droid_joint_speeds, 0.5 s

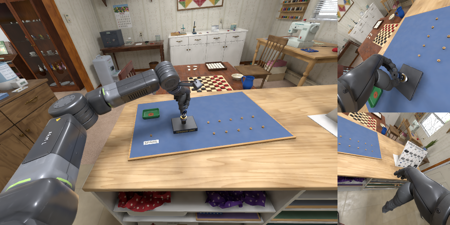R joints 9 130 28 120 111 -62 47, 428 -264 300, 0 0 -100, 100 0 0, 96, tips 15 -12 123, 21 106 124, 4 106 125, -13 107 122, -28 104 102. L joints 101 52 -82 93 65 -74 46, 622 286 129, -1 1 -100, -100 -6 1, 18, tips 15 -31 124, 23 -64 125, 6 -63 124, -9 -40 59, -21 -39 54. Torso joints 191. Base. Head 31 29. Camera 160 53 492, 66 46 -60, 52 -85 -8

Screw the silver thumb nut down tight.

[0.00, 0.00, 0.00, 0.00, 0.00, 0.00, 0.00, 0.00, 0.000, 0.000, 0.000, 0.000, 0.000, 0.000, 0.000, 0.000, 0.000, 0.000, 0.000, 0.000, 0.000, 0.000, 0.000, -0.14, -0.12, 0.27, -0.72, 1.21, -0.05, -2.51, 0.97, -0.002, 0.010, 0.004, 0.002, -0.006, 0.002, 0.002, -0.002, 0.002, -0.002, -0.003, -0.004, -0.001, -0.002, -0.004, -0.001, 0.000, 0.000, 0.000, 0.00, 0.00]
